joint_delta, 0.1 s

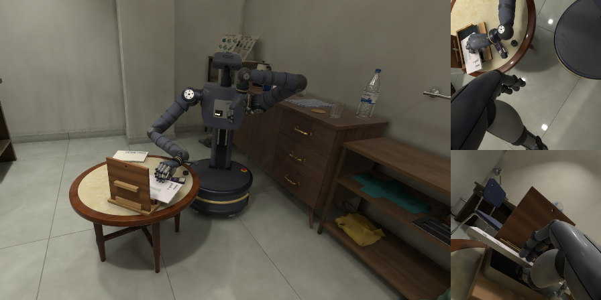R joints 30 40 -60 102 -44 -68 95, 622 -240 526, 73 -22 -64, 61 -18 77, 12, tips 13 31 124, 20 58 123, 4 59 124, -13 57 122, -27 60 109. L joints 131 35 -100 110 126 -87 -12, 378 120 826, -4 53 -85, -7 85 53, 96, tips 15 12 123, 21 -106 124, 4 -106 125, -13 -107 122, -28 -104 102. Torso joints 340. Base. Camera 1665 90 1199, -91 -3 -41, -7 99 9

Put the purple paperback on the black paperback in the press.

R515512507537602485442515t501493500i500510501m500508501r500508500l500510500 L500500500501500500500500 B500500500
